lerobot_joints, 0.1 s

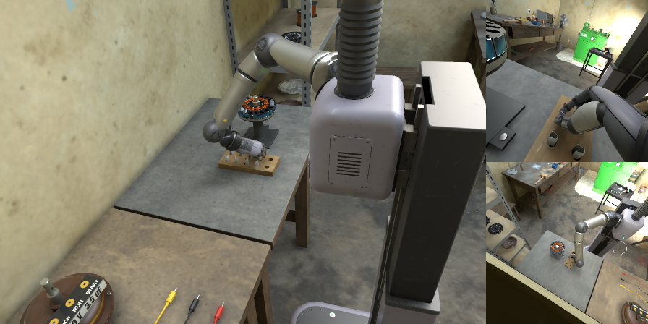R joints 98 42 35 89 108 89 54, 350 -327 839, -7 -54 -84, -99 13 0, 0, tips 13 30 104, 13 48 106, 5 37 56, -8 34 51. Torso joints 816. Base. Camera 27 625 1586, 30 -73 -61, -95 -30 -11
{"j1.pos": 98.4, "j2.pos": 42.2, "j3.pos": 34.8, "j4.pos": 89.1, "j5.pos": 108.3, "j6.pos": 88.5, "j7.pos": 54.1, "grip.pos": 0, "thumb_x.pos": 12.9, "thumb_y.pos": 29.8, "thumb_z.pos": 104.4, "index_x.pos": 13.3, "index_y.pos": 47.9, "index_z.pos": 105.6, "middle_x.pos": 5.4, "middle_y.pos": 37.2, "middle_z.pos": 56.3, "ring_x.pos": -8.5, "ring_y.pos": 33.9, "ring_z.pos": 50.6, "t1.pos": 816.4, "forward.pos": 0.0, "left.pos": 0.0, "turn_left.pos": 0.0}

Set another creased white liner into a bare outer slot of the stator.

{"j1.pos": 99.3, "j2.pos": 42.5, "j3.pos": 34.8, "j4.pos": 89.8, "j5.pos": 108.4, "j6.pos": 89.1, "j7.pos": 54.2, "grip.pos": 0, "thumb_x.pos": 13.0, "thumb_y.pos": 37.2, "thumb_z.pos": 101.8, "index_x.pos": 14.4, "index_y.pos": 40.2, "index_z.pos": 103.1, "middle_x.pos": 5.4, "middle_y.pos": 37.2, "middle_z.pos": 54.3, "ring_x.pos": -8.5, "ring_y.pos": 33.9, "ring_z.pos": 48.9, "t1.pos": 816.4, "forward.pos": 0.1, "left.pos": 0.0, "turn_left.pos": 0.0}
